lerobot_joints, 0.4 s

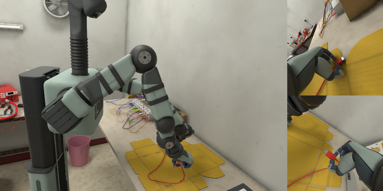R joints 133 -17 -7 118 -26 24 6, 492 -98 116, -4 21 -98, 99 16 -1, 5, tips 15 26 91, 16 50 92, 5 38 54, -8 36 47. L joints 93 -18 8 53 59 -61 114, 491 186 6, 7 9 -99, 76 -65 0, 11, tips 15 -23 90, 15 -56 92, 5 -37 62, -9 -34 55. Torso joints 752. Base. Camera 304 -739 647, 2 94 -33, 100 1 8
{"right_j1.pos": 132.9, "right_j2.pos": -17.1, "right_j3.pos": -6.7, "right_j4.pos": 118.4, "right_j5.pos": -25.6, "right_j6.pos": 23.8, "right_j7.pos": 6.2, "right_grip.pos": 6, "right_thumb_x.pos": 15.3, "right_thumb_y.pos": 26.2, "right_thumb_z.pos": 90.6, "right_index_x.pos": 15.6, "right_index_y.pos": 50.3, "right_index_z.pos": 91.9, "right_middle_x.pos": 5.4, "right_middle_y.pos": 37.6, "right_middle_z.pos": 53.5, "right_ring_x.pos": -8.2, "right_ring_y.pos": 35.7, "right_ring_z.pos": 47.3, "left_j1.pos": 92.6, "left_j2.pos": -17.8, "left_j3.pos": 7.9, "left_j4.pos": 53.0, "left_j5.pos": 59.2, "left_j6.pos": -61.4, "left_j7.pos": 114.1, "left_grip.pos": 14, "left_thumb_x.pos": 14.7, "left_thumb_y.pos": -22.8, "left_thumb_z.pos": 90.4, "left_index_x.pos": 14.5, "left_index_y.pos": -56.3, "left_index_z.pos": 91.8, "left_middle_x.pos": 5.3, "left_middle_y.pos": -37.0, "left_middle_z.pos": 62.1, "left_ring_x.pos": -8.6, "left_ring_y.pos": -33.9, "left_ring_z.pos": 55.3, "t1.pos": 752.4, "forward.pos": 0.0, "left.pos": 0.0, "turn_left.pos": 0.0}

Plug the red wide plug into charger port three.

{"right_j1.pos": 132.9, "right_j2.pos": -17.1, "right_j3.pos": -6.7, "right_j4.pos": 118.3, "right_j5.pos": -25.6, "right_j6.pos": 23.8, "right_j7.pos": 6.2, "right_grip.pos": 0, "right_thumb_x.pos": 15.4, "right_thumb_y.pos": 31.7, "right_thumb_z.pos": 88.6, "right_index_x.pos": 16.0, "right_index_y.pos": 44.8, "right_index_z.pos": 89.1, "right_middle_x.pos": 5.4, "right_middle_y.pos": 37.6, "right_middle_z.pos": 53.1, "right_ring_x.pos": -8.1, "right_ring_y.pos": 34.9, "right_ring_z.pos": 47.8, "left_j1.pos": 91.4, "left_j2.pos": -18.1, "left_j3.pos": 7.2, "left_j4.pos": 51.8, "left_j5.pos": 58.7, "left_j6.pos": -61.7, "left_j7.pos": 114.3, "left_grip.pos": 14, "left_thumb_x.pos": 14.8, "left_thumb_y.pos": -22.6, "left_thumb_z.pos": 90.4, "left_index_x.pos": 14.5, "left_index_y.pos": -56.3, "left_index_z.pos": 91.8, "left_middle_x.pos": 5.3, "left_middle_y.pos": -36.9, "left_middle_z.pos": 62.6, "left_ring_x.pos": -8.7, "left_ring_y.pos": -33.9, "left_ring_z.pos": 55.3, "t1.pos": 752.4, "forward.pos": 0.0, "left.pos": 0.0, "turn_left.pos": 0.0}
